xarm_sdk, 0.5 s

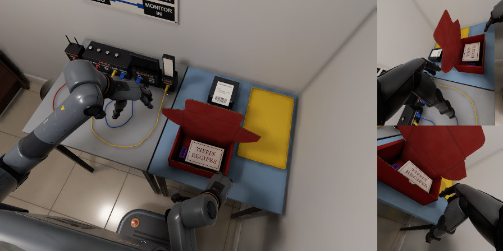R 322 -238 139, -2 -24 -97, 97 -25 4, 69, tips 17 -12 122, 29 104 124, 6 44 75, -13 40 67. L 477 104 276, -5 7 -100, -68 73 9, 96, tips 17 13 122, 29 -106 123, 6 -107 125, -18 -107 121. Base. Camera 160 -142 950, 42 7 -91, 25 -97 4
right.set_servo_cartesian([321.8, -238.1, 138.7, 177.5, 13.5, 75.1])
right.set_gripper_position(611)
right.move_thumb(16.6, -11.7, 122.0)
right.move_index(28.9, 103.9, 123.9)
right.move_middle(5.6, 43.7, 74.7)
right.move_ring(-13.1, 40.1, 66.7)
left.set_servo_cartesian([477.1, 103.9, 275.8, 175.1, 0.4, -137.1])
left.set_gripper_position(850)
left.move_thumb(16.9, 12.7, 121.9)
left.move_index(29.1, -106.0, 123.5)
left.move_middle(5.6, -107.0, 124.6)
left.move_ring(-18.0, -107.0, 121.0)
base.move(0.0, 0.0, 0.0)

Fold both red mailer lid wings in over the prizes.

right.set_servo_cartesian([325.6, -235.7, 138.4, 177.7, 13.7, 75.1])
right.set_gripper_position(610)
right.move_thumb(16.8, -11.5, 122.1)
right.move_index(29.1, 104.5, 124.3)
right.move_middle(5.6, 43.9, 74.7)
right.move_ring(-13.1, 40.1, 66.8)
left.set_servo_cartesian([481.0, 107.3, 273.6, 175.0, 0.2, -137.1])
left.move_thumb(16.8, 12.6, 122.0)
left.move_middle(5.6, -106.9, 124.6)
base.move(-30.4, 0.6, -2.7)
